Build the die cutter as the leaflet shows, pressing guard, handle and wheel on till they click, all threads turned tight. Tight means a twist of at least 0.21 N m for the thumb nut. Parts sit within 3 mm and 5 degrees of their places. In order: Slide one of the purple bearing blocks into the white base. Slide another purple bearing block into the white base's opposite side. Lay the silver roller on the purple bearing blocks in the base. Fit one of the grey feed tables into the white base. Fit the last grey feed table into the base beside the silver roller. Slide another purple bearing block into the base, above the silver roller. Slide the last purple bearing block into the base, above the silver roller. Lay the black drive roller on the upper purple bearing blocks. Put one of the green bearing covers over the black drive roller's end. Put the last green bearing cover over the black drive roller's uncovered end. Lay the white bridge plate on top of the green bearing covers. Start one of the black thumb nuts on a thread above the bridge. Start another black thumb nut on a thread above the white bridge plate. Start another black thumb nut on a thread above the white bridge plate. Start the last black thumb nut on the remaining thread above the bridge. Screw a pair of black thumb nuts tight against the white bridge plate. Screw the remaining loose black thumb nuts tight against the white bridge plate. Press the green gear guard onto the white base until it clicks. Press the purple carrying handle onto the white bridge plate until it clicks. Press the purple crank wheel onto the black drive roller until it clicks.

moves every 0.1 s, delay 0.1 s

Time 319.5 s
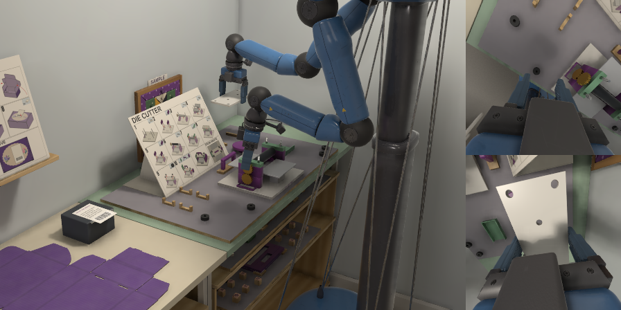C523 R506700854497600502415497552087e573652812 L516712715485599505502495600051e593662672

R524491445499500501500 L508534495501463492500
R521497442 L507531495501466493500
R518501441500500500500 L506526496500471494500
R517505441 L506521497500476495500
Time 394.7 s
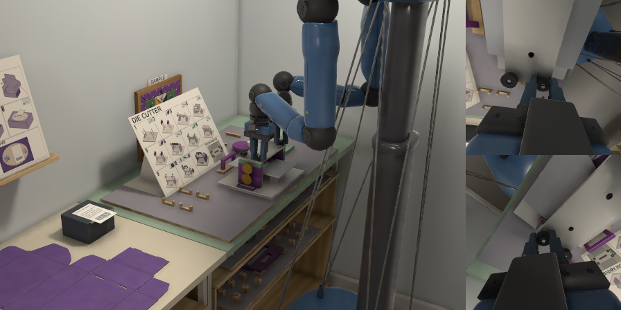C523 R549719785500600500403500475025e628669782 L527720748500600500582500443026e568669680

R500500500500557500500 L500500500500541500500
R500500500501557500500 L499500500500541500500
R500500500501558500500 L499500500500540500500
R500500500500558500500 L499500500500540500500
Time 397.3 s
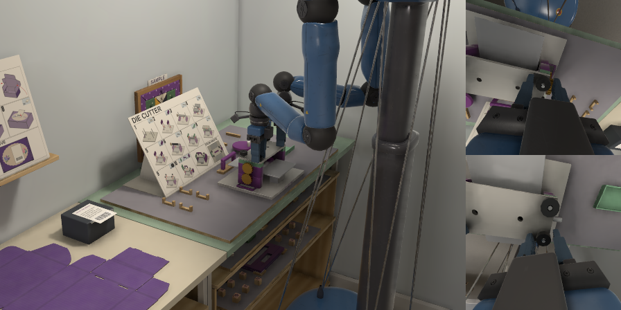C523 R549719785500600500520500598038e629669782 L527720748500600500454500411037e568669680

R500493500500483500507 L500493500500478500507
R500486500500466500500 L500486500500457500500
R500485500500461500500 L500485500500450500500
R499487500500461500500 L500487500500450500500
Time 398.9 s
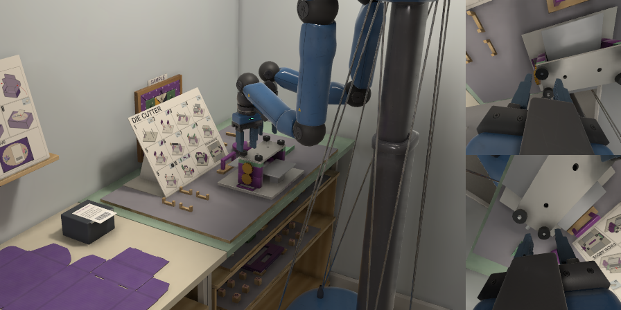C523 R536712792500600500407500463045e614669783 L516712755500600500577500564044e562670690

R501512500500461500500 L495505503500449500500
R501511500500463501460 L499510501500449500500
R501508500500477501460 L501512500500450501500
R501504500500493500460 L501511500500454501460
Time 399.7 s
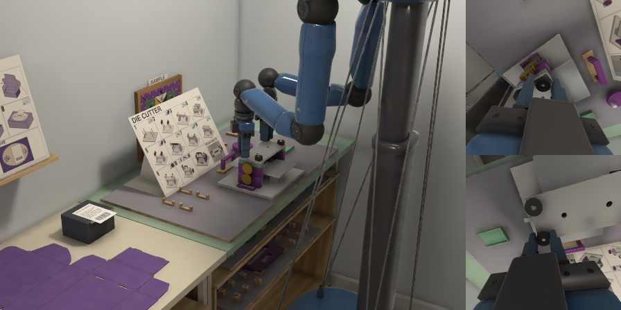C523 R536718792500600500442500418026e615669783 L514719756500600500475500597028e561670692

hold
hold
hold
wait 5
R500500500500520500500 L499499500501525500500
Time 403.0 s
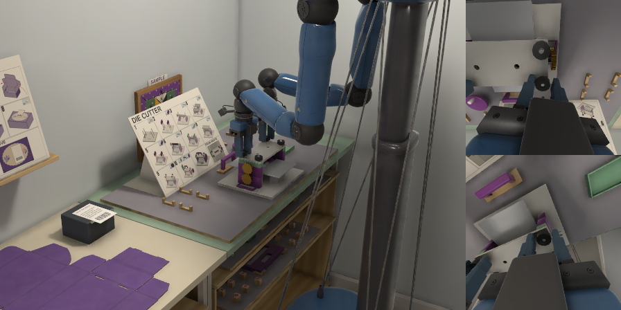C523 R536718792500600500572500570034e615669783 L514719756500600500431500427034e561670692

hold
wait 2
R500500500
R500500500500496500500 L500500500500496500500
R500500500500476500500 L500500500500476500500
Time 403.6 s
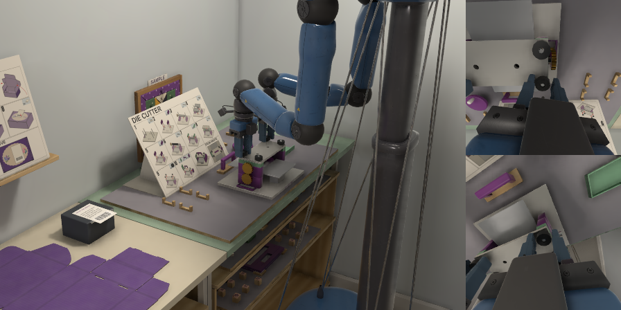C523 R536719792500600500572500570034e615669783 L514719756500600500432500427034e561670692

R500500500500454500500 L501499500500454500500
R500500500500445500500 L501499500500445500500
R500500500500443500500 L500500499500443500500
R500499500500442500500 L500500499500442500500
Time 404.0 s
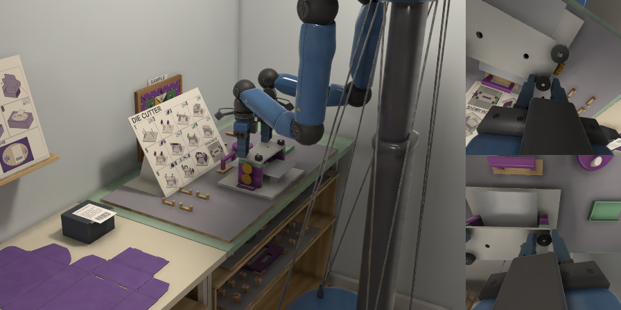C523 R536719792500600500522500598034e615670783 L514719756500600500483500402034e561670692

R500499500500443500500 L500500500500442500500
R500500500500443500500 L500500500500443500500
R500500500500442500500 L500500500500443500500
R500500500500443500500 L500500500500443500500
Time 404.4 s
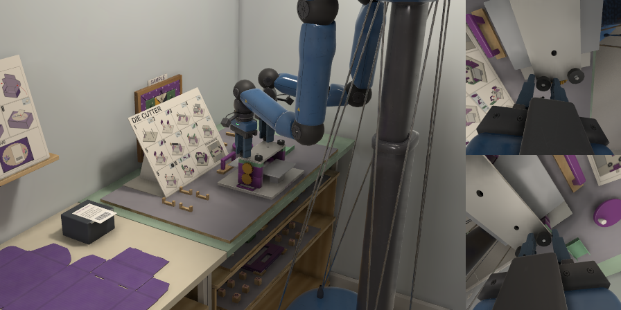C523 R536719792500600500439500579034e615670783 L514719756500600500565500424034e561670692

R500500500500443500500 L500499500500443500500
R500500500500442500500 L500499500500442500500
R500499500500443500500 L500500500500442500500
R500499500500443500500 L501500500500443500500
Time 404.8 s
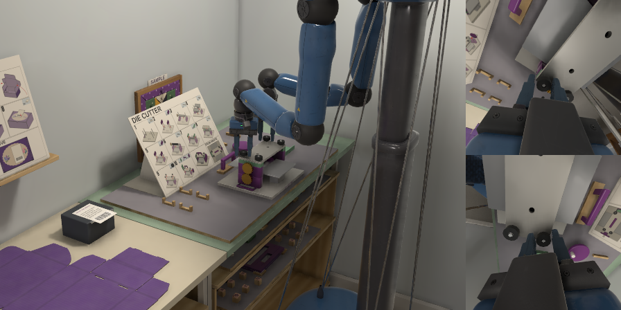C523 R536719792500600500400500503034e615670783 L514719756500600500600500501034e561670692

R500500500500442500500 L500500500500443500500
R500500500500442500500 L500500500500443500500
R500500500500446500500 L500500500500445500500
R500500500500459500500 L500499500500459500500
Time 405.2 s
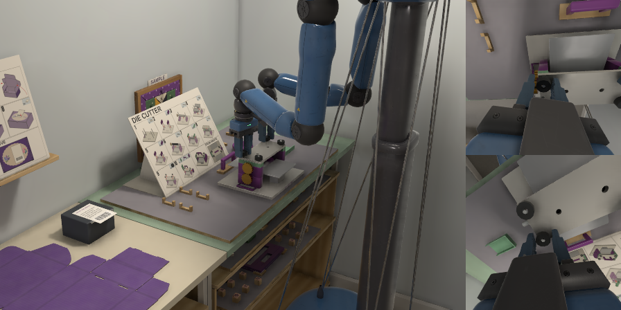C523 R536719792500600500434500425034e615669783 L514719756500600500563500578034e561670692

R500500500500475500466 L500499500500475500466
R501499500500488500500 L500500500500488500500
R501499500500496500500 L500500500500496500500
R500500500
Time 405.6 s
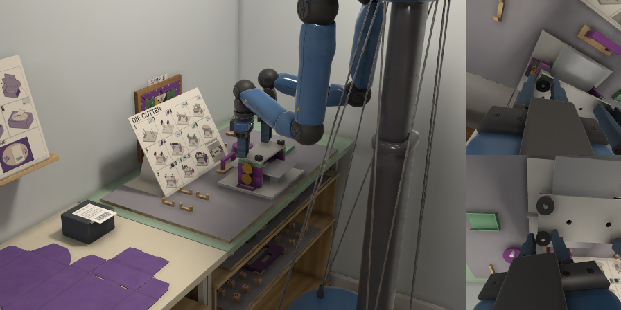C523 R536719792500600500472500404028e615669783 L514719756500600499524501597034e561670692

hold
hold
hold
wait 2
R500500499500521500500 L500500500500524500500
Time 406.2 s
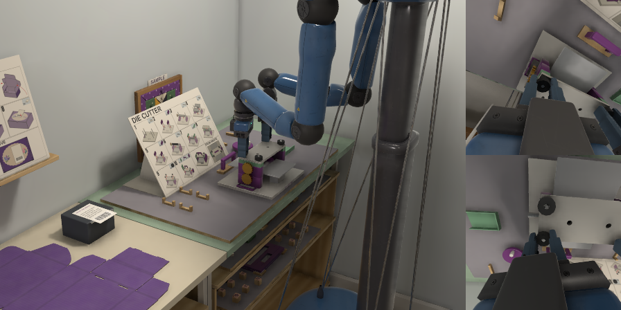C523 R536718792500600500472500404025e615669783 L514719756500600499523501597026e561670692

R500500499500542500500 L500500500500549500500
R500500499500548501500 L500500499500557500500
R500500499500549501500 L500500499500557500500
R500500499500549500500 L500500499500557500500
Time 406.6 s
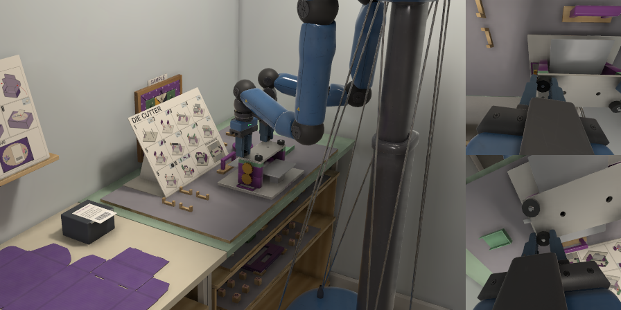C523 R536719792500600500430500429025e615669783 L514719756500600500573500568026e561670692

R500500500500549500500 L500500499500557500500
R500500500500549500500 L499500498500557500500
R500500500500549500500 L499500498500558500500
R500500499500549500500 L499500498500558500500
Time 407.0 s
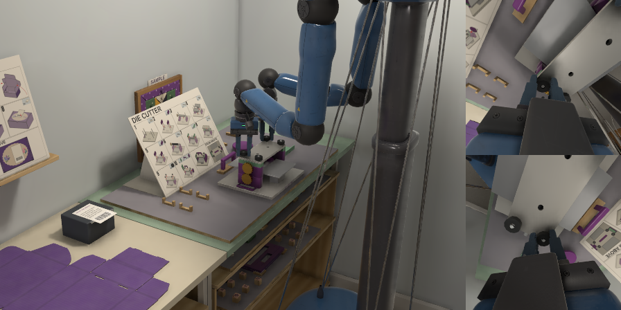C523 R536719792500600500400500496025e615670783 L514719756500600500599500488026e561670692

R500500499500550500500 L498500498499557500500
R500500499500549500500 L498500498499557500500
R500500500500549500500 L498500499500557500500
R500500499500549500500 L498500499500557500500
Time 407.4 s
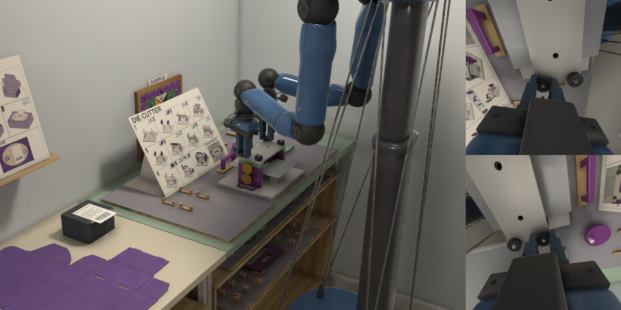C523 R536719792500600500424500565025e615669783 L515719756500600500554500416026e561670692

R500500499500549500500 L497500499500558500500
R500500499500549500500 L497500499500557501500
R500500499500547500500 L497500500500554501500
R500500499500535500500 L497500500500541501500
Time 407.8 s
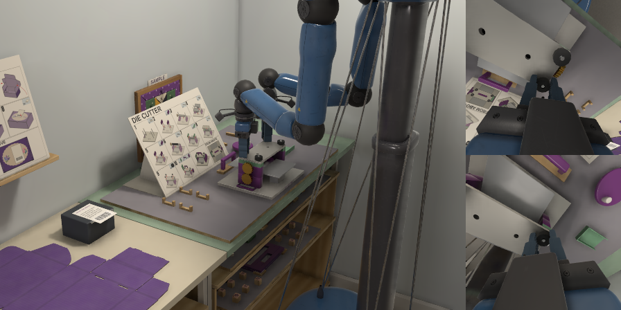C523 R536719792500600500489500599025e615669783 L515719756500600500469500405026e561670691

R500500499500522500510 L498500500500525501510
R500500499500511500509 L498500501500512501508
L498500501500504501500
R499500500 L498500501500501501500
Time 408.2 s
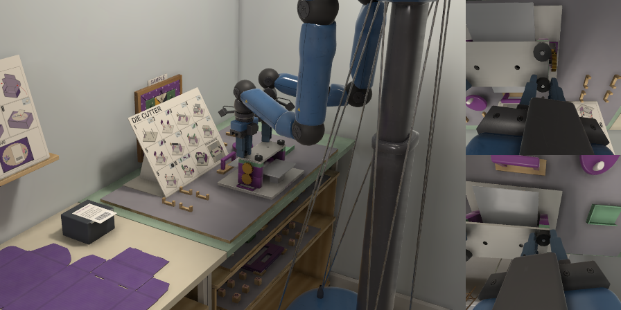C523 R536719792500600500527500596035e615669783 L515719756500600500432500427026e561670692

L499500500
hold
hold
hold
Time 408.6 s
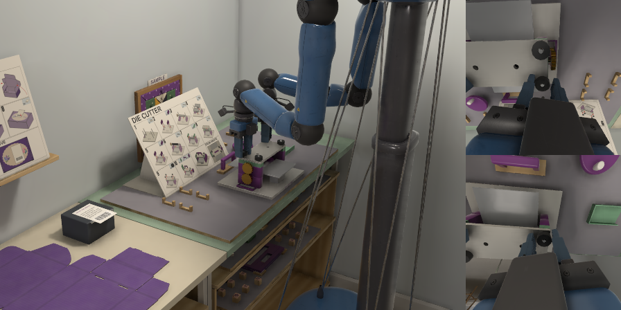C523 R536719792500600500527500596034e615670783 L514719756500600500431500427034e561670692

hold
R500500500500477500500 L500500500500476500500
R500500500500453500500 L500500500500451500500
R500500500500445500500 L500500500500443500500
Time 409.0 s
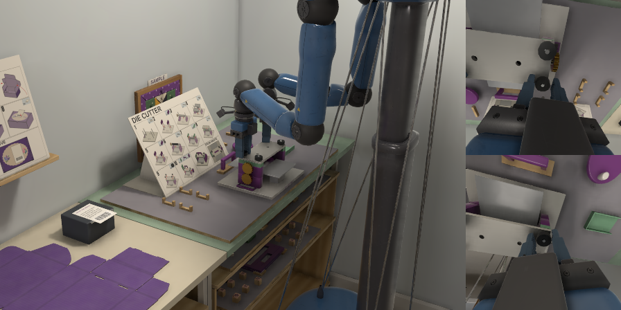C523 R536719792500600500503500600034e615670783 L514719756500600500452500412034e561670692

R500499500500444500500 L500500500500443500500
R500499500500444500500 L500499500500443500500
R500500500500444500500 L500499500500442500500
R501500500500444500500 L500500500500442500500
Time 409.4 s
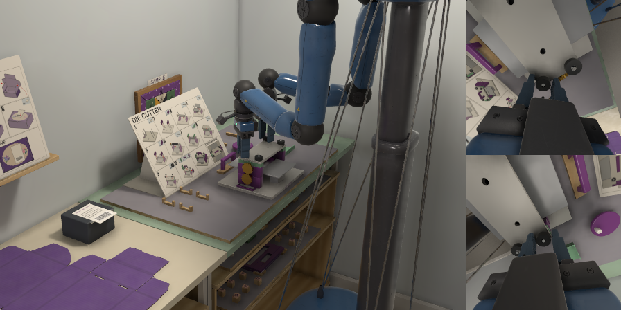C523 R536719792500600500427500568034e615670783 L514719756500600500537500407034e561670692

R500500500500444500500 L500500500500443500500
R500500500500444500500 L500500500500443500500
R500500500500444500500 L500500500500443500500
R500500500500444500500 L501500500500443500500
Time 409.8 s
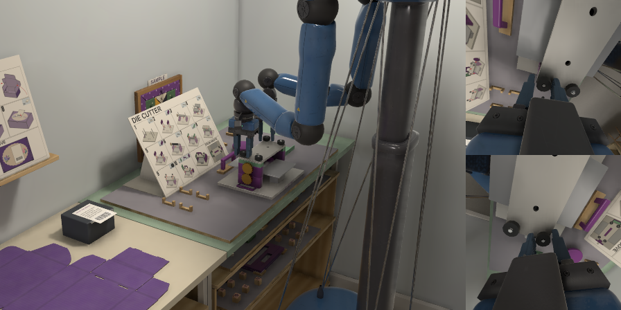C523 R536719792500600500401500489034e615669783 L514719756500600500595500469034e561670692

R500500500500444500500 L501500500500443500500
R501499500500444500500 L500499500500442500500
R501499500500447500500 L500499500500442500500
R500500500500461501500 L500500500500443500500
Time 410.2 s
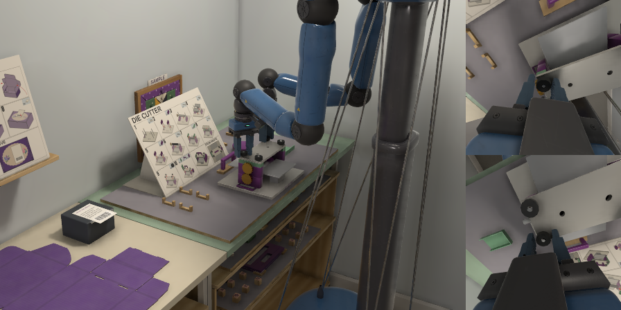C523 R536719792500600500443500418034e615669783 L514719756500600500584500554034e561670692

R500500500500476501466 L500500500500446500500
R500500500500488500500 L500500500500459500500
R500500500500496500500 L500500500500475500466
R500500499500499500500 L500500500500488500500
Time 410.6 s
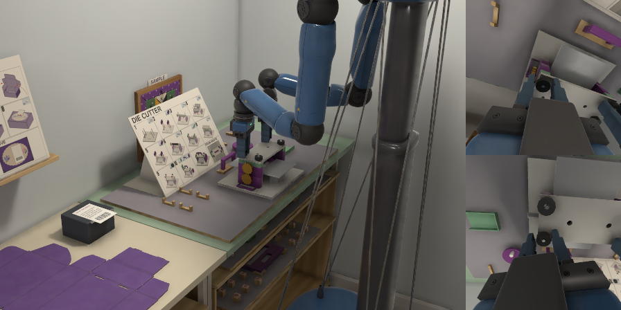C523 R536719792500600500472500404034e615670783 L514719756500600500530500595034e561670692

L500499500500495500500
R500499500
hold
hold
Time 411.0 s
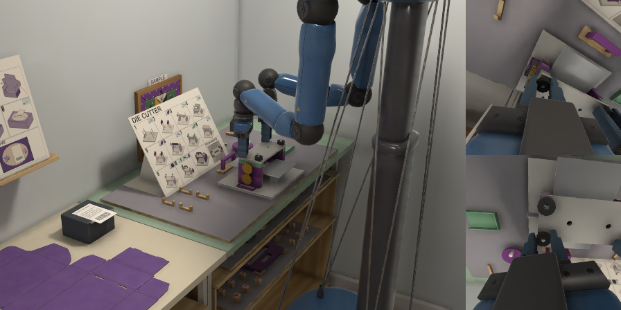C523 R536719792500600500473500404026e615670783 L514719756500600500523500597026e561670692

hold
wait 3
R500500499500521500500 L500499500500525500500
R500500499500542500500 L500499500500549500500
R500500499500549500500 L500499499500557500500
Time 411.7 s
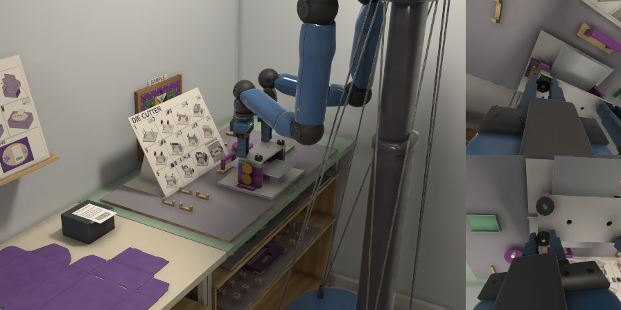C523 R536719792500600500461500408025e615670783 L514719756500600500537500593026e561670692

R500500499500549500500 L500499499500557500500
R500500499500549500500 L500499499500557500500
R500500500500549500500 L500499499500557500500
R500500500500549500500 L499499499500558500500
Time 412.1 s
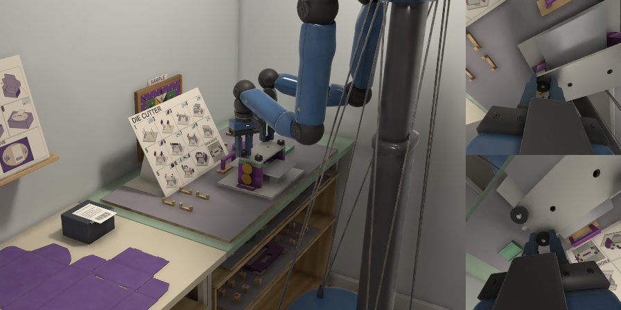C523 R536719792500600500409500460025e615670783 L514719756500600500595500531026e561670692

R500500499500549500500 L499499499500558500500
R500500499500549500500 L499499499500557500500
R500500499500549500500 L499499499500557500500
R500500499500549500500 L498500499500558500500
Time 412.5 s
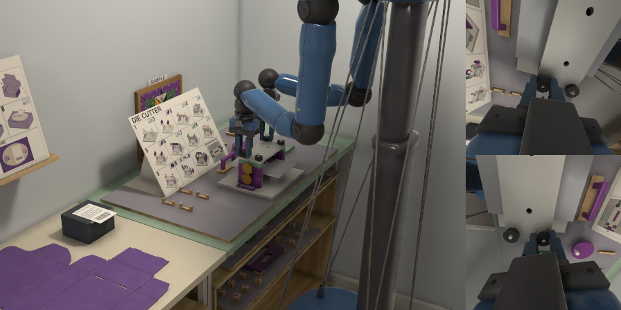C523 R536719792500600500405500533025e615669783 L515719756500600500585500447026e561670692

R500500499500550500500 L498500499500558500500
R500500499500550500500 L498500499500557500500
R500500499500549500500 L498500499500557500500
R500500499500549500500 L498500500500557500500
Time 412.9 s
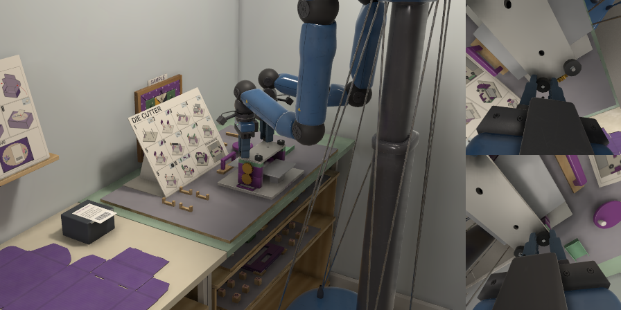C523 R536719792500600500454500589025e615669783 L515719756500600500513500401026e561670691

R500500499500547500500 L498500500500555500500
R500500499500535500500 L498499500500541500500
R500500499500521500510 L498499500500525501510
R500500499500510500509 L498499501500512501508
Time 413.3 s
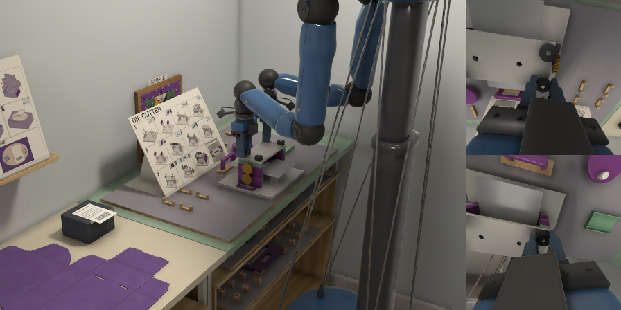C523 R536719792500600500518500598025e615670783 L515719756500600500440500420026e561670692

R500500499500504500500 L498499501500504500500
hold
L500500499
hold
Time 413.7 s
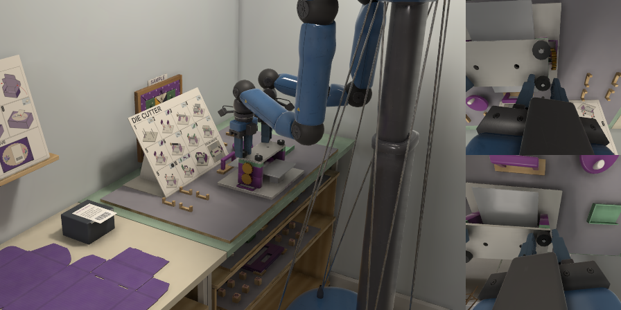C523 R536719792500600500528500596034e615670783 L514719756500600500431500427034e561670692

hold
hold
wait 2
R499500500500476500500 L500500500500476500500
R500499500500452500500 L500500500500452500500
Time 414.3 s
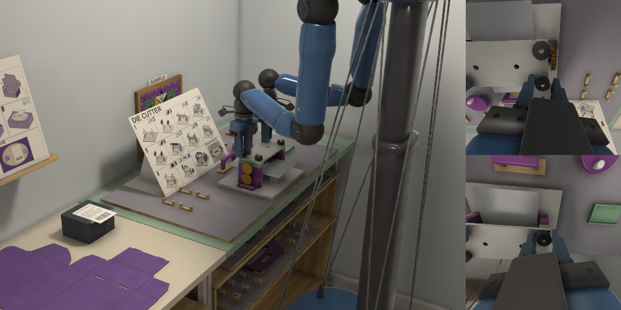C523 R536719792500600500527500596034e615670783 L514719756500600500432500427034e561670692

R500499500500445500500 L500500500500444500500
R500500500500444500500 L500500500500443500500
R500500500500444500500 L500500500500442500500
R500500500500444500500 L500500500500442500500
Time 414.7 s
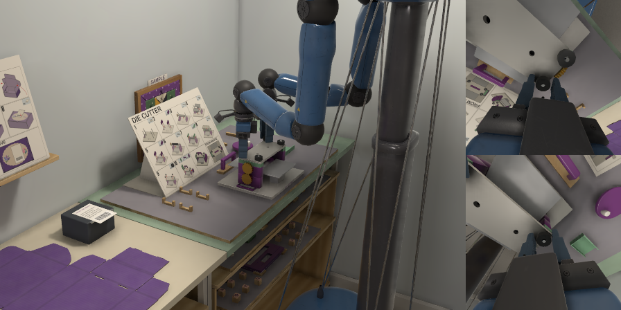C523 R536719792500600500451500587034e615670783 L514719756500600500504500400034e561670692

R500500500500444500500 L500500500500442500500
R500500500500444500500 L501499500500443500500
R500500500500444500500 L501499500500443500500
R501499500500444500500 L500500500500442500500
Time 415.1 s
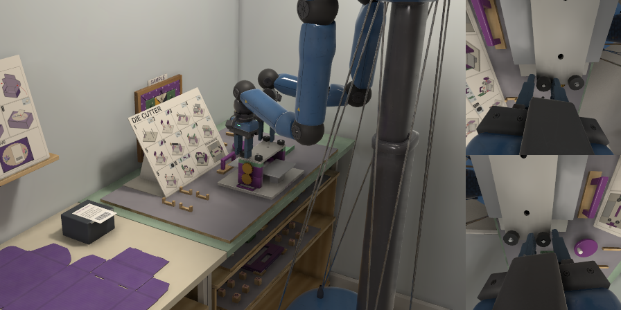C523 R536719792500600500402500521034e615669783 L514719756500600500580500440034e561670692

R501499500500444500500 L500500500500442500500
R500500500500444500500 L500500500500443500500
R500500500500444500500 L500500500500443500500
R500500500500447500500 L500500500500443500500
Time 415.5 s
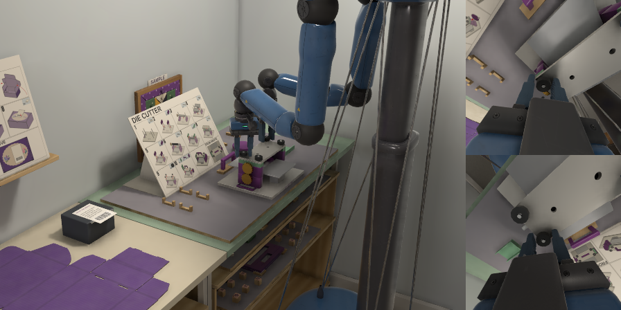C523 R536719792500600500420500439034e615669783 L514719756500600500597500523034e561670692

R500500500500460500500 L500499500500442500500
R500500500500476500466 L500499500500445500500
R500499500500489500500 L500500500500459500500
R500499500500496500500 L500500500500475500466
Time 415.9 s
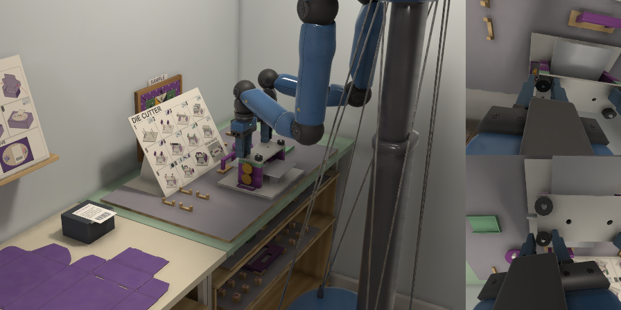C523 R536719792500600500469500405034e615669783 L514719756500600500546501589034e561670692

R500500500 L500500500500488500500
hold
hold
L500499499501500500500
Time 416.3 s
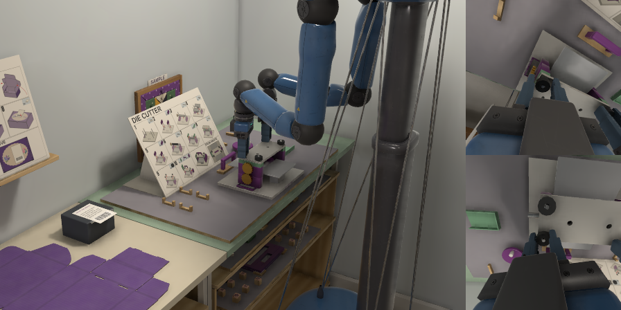C523 R536719792500600500473501404025e615669783 L514719756500600499523501597033e561670692

hold
L500499500500500500500
hold
hold
R500500499500521501500 L500499500500524500500
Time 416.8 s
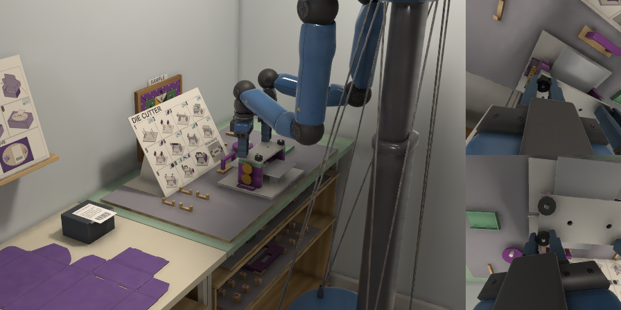C523 R536719792500600500473501404025e615670783 L514719756500600500523500597025e561670692

R500500499500542501500 L500500500500549500500
R500500499500548500500 L500500499500557500500
R500500499500549501500 L500500499500557500500
R500500499500550501500 L500500499500557500500
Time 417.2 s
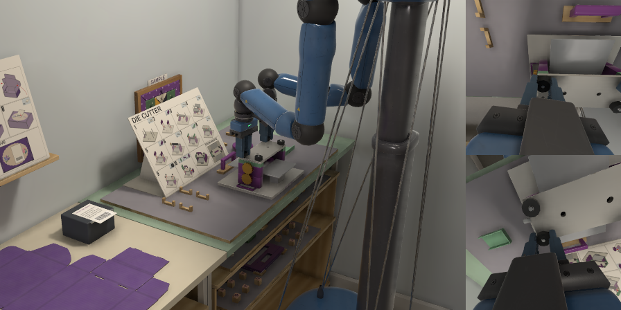C523 R536719793500600500430501428025e615669783 L514719756500600500573500568025e561670692

R500500499500549500500 L500500499500557500500
R500500499500549500500 L499500499500557500500
R500500499500550501500 L499500499500558500500
R500500499500550501500 L499500499500558500500
